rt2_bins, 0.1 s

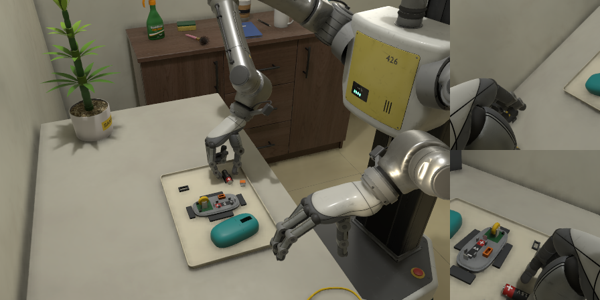R 575 -37 29, 4 30 -95, 99 -16 -1, 14, tips 15 29 134, 16 72 135, 7 47 80, -11 43 71. L 607 338 138, 26 0 -97, -91 34 -25, 104, tips 9 10 133, 25 -112 135, 6 -113 135, -11 -113 131. Camera 949 689 683, -37 -72 -58, -88 47 -2

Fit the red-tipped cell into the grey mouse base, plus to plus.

0 128 128 126 128 128 128 220 128 128 128 128 128 128 128 128 128 128 128 128 128 128 128 128 128 128 0 128 128 128 128 128 128 128 128 128 128 128 128
